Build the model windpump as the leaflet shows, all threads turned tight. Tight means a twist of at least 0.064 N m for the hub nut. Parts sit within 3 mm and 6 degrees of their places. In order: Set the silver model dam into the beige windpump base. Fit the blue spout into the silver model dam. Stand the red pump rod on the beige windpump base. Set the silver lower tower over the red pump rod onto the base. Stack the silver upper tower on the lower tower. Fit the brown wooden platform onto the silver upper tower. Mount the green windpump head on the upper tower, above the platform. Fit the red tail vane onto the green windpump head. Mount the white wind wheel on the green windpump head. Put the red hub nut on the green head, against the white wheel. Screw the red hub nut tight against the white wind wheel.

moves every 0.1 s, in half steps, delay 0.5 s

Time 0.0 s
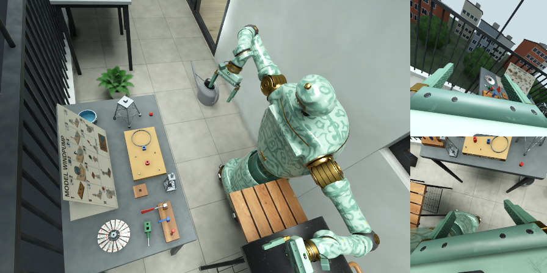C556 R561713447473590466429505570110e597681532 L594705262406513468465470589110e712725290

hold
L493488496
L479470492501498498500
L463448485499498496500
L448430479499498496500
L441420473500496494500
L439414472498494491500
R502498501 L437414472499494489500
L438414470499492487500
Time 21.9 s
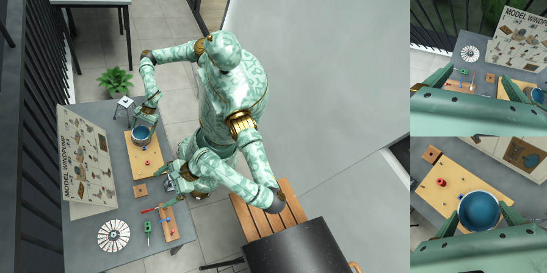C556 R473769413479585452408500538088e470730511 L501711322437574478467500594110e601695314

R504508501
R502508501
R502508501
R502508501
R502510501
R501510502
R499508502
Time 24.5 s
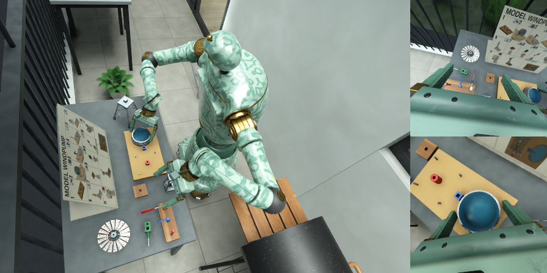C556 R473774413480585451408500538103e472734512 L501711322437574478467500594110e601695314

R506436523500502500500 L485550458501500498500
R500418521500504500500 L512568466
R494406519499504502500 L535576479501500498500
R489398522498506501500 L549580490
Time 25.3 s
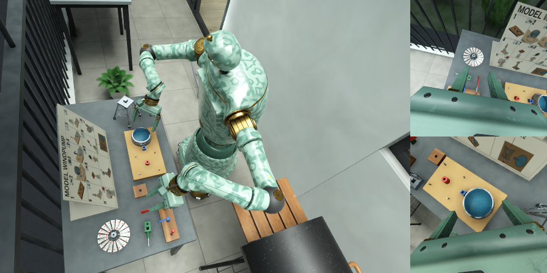C556 R475758420479585451408500540103e469725516 L495722312438576479467500594044e599694314

R454410543494520505500 L550578509
R443418550492524506500 L545572509
R429434556489526507500 L535558508
R418452559489530507500 L525542506
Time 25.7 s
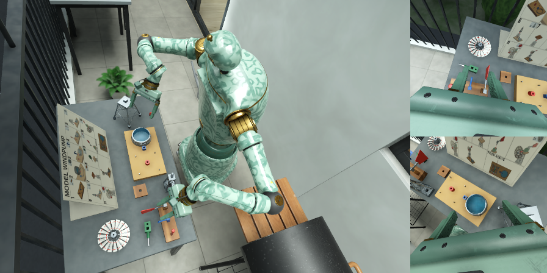C556 R471736426475583450411500545103e466712520 L506740310438576479467500594044e610715319

R410472563491532510500 L513524504
R408488564493530510500
R412496563493526508500
R417500561493524508500
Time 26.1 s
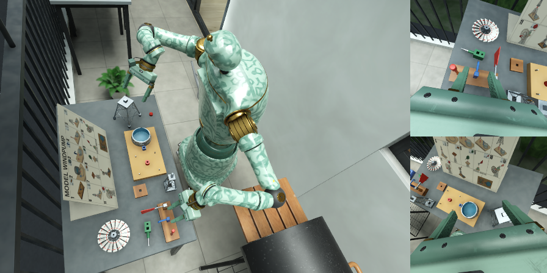C556 R461716435465580451418500557103e466701527 L517758312439576479467500594044e622728330

R434498551496518507500
R456496537498510506500
R477496520
R491498508499502502500
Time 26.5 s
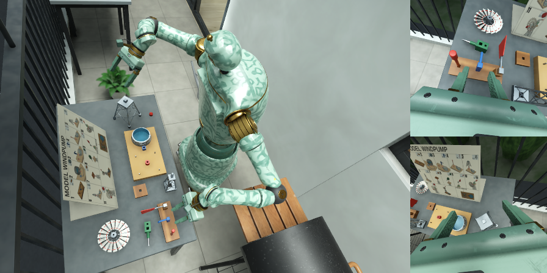C556 R442709448450574455433500574103e471700538 L520764312439576479467500594044e625731334

hold
hold
hold
hold
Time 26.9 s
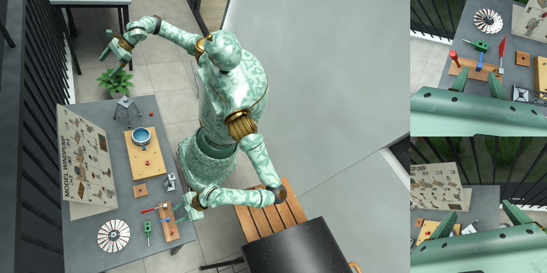C556 R428709458441570459443500582103e475702545 L520764312439576479467500594044e625731334

L490512499
L478526496499500498500
L473538494
L475540493
L481532494
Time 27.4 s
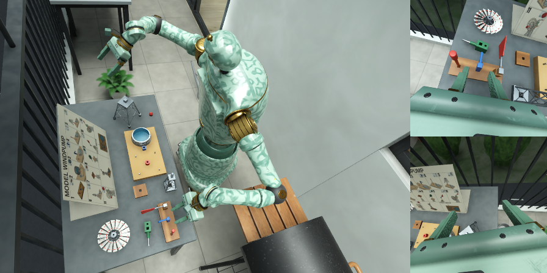C556 R427709459440569460444500583103e475702545 L520764312439576479467500594044e625731334

L487522496
L494512498
hold
hold
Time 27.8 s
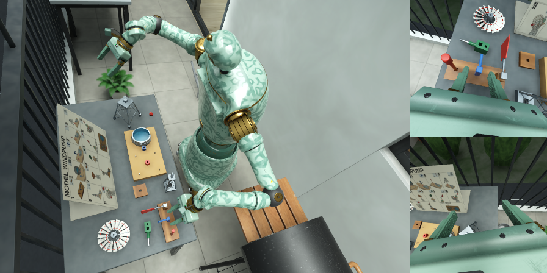C556 R427709459440569460444500583103e475702545 L516770311440577479467501594044e621731331

L502498501500500500460
L500498500500500500460
L500498500500500500460
L500500500500500500487
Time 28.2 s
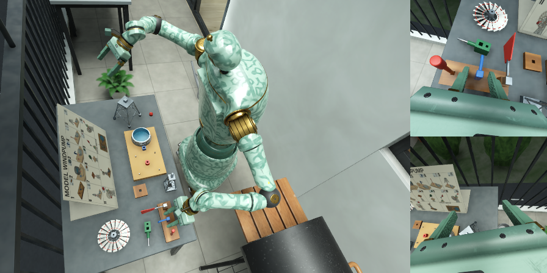C556 R427709459440569460444500583103e475702545 L513774310440577479467501594044e618733330

hold
hold
hold
hold
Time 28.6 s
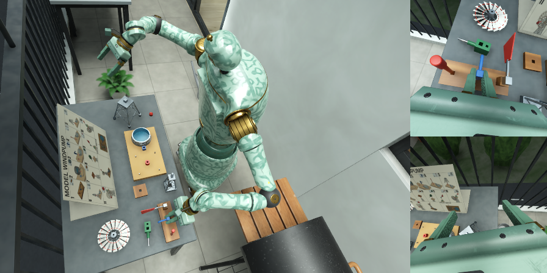C556 R427709459440569460444500583103e475702545 L513774311440577479467501594013e618733331

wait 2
L500480500
L499458502
L497438511499506502500
L491426522499512502500
L482412540500522500500
L473404561500532500500
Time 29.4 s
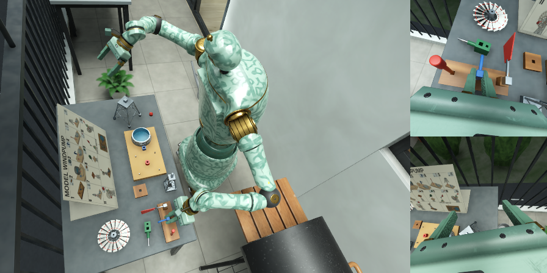C556 R427709459440569460444500583103e475702545 L513774310440577479467501594013e618733330

L468408580502544501500
L462418593501550502500
L459432601501554502500
L458448604501558502500
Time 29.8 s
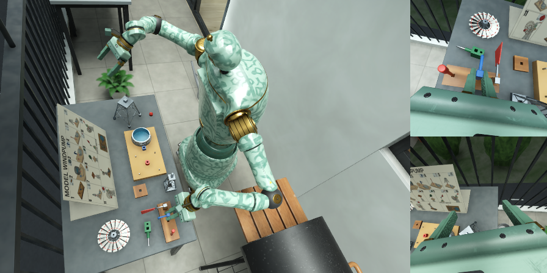C556 R427709459440569460444500583103e475702545 L512762313438576481471501596013e618728328

L460464605501558502500
L462476606503558503500e431360479
L463488604503558503500e414364495
L460502605503558503500e399394503
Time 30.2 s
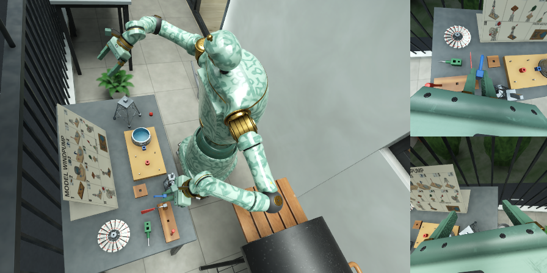C556 R427709459440569460444499583103e475702545 L505743329435576500500501600013e610717320

L460516605503558503500
L462530606503556503500
L463548604503554503500
L466566598503552503500
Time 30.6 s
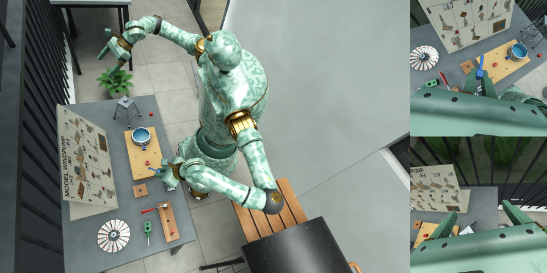C556 R427709459440569460444499583103e475702545 L497735351441576527542501591013e598692313

L471576583503542503500
L479578565503532503500
L485566542501520502500
L491548522502512501500
